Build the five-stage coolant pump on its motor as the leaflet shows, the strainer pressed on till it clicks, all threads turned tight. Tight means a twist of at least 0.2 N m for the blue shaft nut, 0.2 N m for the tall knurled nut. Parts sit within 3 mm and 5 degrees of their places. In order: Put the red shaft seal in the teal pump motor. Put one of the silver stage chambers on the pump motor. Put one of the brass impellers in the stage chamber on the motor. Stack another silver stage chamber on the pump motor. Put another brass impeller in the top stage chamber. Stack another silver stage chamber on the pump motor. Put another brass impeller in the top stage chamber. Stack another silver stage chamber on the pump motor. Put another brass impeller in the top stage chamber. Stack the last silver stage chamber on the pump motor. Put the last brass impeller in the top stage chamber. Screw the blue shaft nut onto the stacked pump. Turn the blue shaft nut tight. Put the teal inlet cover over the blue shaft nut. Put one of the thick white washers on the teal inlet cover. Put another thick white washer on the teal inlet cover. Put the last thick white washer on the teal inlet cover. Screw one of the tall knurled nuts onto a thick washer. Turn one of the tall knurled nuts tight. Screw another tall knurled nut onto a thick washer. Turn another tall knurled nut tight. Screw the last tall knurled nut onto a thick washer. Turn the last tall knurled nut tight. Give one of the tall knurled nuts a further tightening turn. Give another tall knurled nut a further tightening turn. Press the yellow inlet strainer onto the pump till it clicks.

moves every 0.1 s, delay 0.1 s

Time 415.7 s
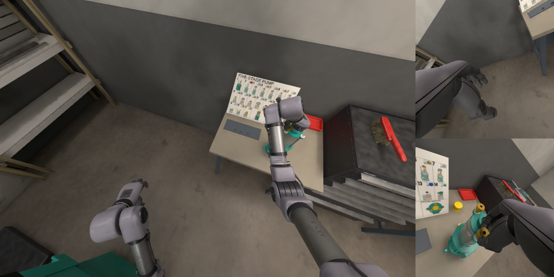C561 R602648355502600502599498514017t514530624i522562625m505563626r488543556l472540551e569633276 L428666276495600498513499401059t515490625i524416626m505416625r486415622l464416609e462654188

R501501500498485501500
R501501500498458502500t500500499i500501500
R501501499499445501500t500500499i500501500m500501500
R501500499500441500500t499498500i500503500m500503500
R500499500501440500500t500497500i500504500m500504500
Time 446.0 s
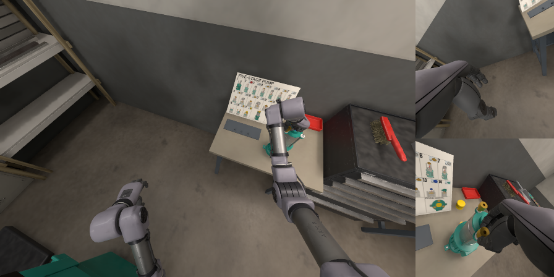C561 R601650355499600500598501521016t514531624i522563625m505562624r488541557l473538553e571635273 L427666276494600498513499401059t515490625i524416626m505416625r486415622l464416609e462654189

R501499501500504499500t505522492m500491496r500501499l500501499
R501499501t505521493r500501499
Rt505523492l500501499
Rt505527489i499486495m500489495
R501498502t505529489
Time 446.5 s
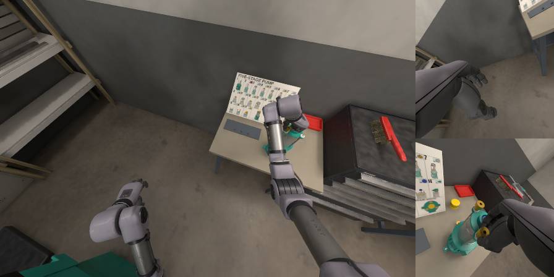C561 R602650355500600500599500515017t514531624i522563625m505561624r488543556l472540551e569633276 L427666275495600498513499401059t515490625i524416626m505416625r486415622l464416609e462654189

R501497502t504523492i499489496m500491496
Rt501508498i500496499m500497499
Rt500499500i500501500m500501500
hold
R501498502t501500500i500501500m500501500
Rt501500500i500501500m500501500
Rt501499500i500503500m500503500
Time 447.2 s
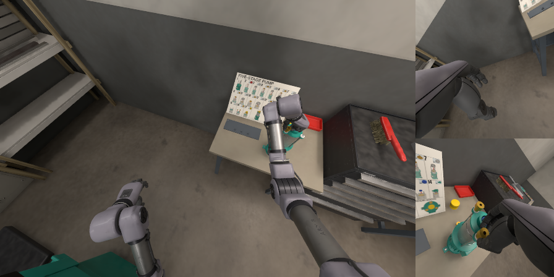C561 R602649355500600500599500515022t514527624i522564625m505563625r488543556l472540551e569633276 L427666275495600498513499401059t515490625i524416626m505416625r486415622l464416609e462654188

Rt501496499i500505500m500506500r500499503l500499503
Rt501496499r500498506l501498505
Rt501497500r500497506l500498506
R500499500t500499500r500499506l500499505
R500494500r500500504
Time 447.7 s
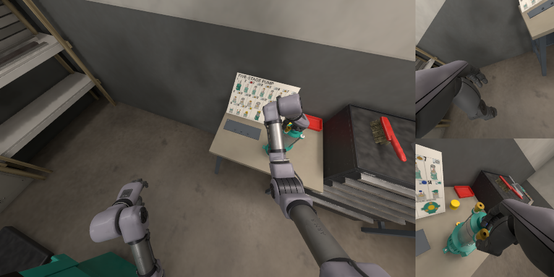C561 R602649355500600500599500515032t515523624i522569625m505569625r489540562l473538556e569633276 L427666276495600498513499401059t515490625i524416626m505416625r486415622l464416609e462654188

R500489500t500501500i500501500r500500503l500500502
R500485500
R500484500r500500501
R500486500
R500490500
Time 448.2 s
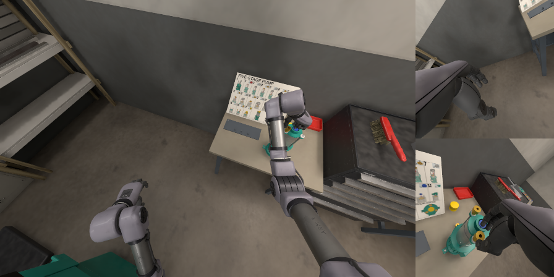C561 R602642355500600500599500515031t515523624i523570625m505570625r489540566l473538559e569630279 L427666276495600498513499401059t515490625i524416626m505416625r486415622l464416609e462654188

R500495500
R500498500
hold
hold
hold
B499495503
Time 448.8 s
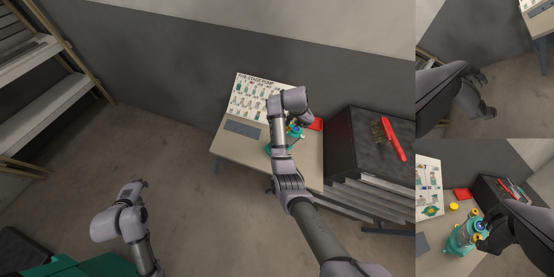C561 R602640355500600500599500515031t515523624i523570625m505570625r489540566l473538559e569630279 L427666276495600498513499401059t515490625i524416626m505416625r486415622l464416609e462654188

B496485507
B493473512
B491463516
B489454520
B487446524
